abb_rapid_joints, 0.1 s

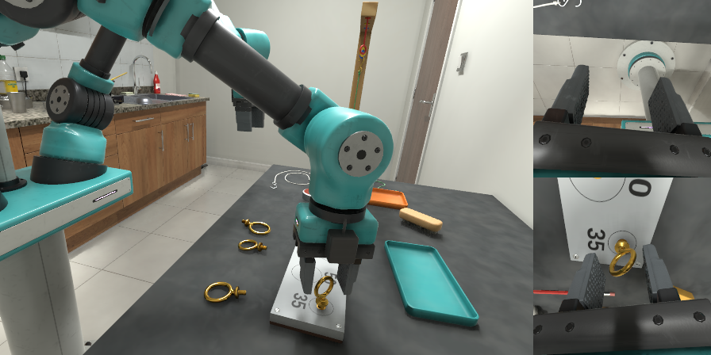R joints -11 59 70 -23 57 -84, 771 -137 68, -1 0 -100, 95 33 0, 43. L joints -9 19 122 -31 41 -155, 520 261 200, 7 -1 -100, -13 -99 0, 65. Camera 773 -498 331, -24 91 -33, 96 28 6
T_ROB_R: MoveAbsJ [-11.3,59.5,69.9,-23.2,57.2,-83.8], vmax, fine, tool0;
T_ROB_R: g_MoveTo 43.0;
T_ROB_L: MoveAbsJ [-8.5,19.1,122.5,-31.2,41.5,-155.4], vmax, fine, tool0;
T_ROB_L: g_MoveTo 65.4;

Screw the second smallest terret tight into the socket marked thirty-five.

T_ROB_R: MoveAbsJ [-11.3,59.4,70.0,-23.2,57.0,-110.0], vmax, fine, tool0;
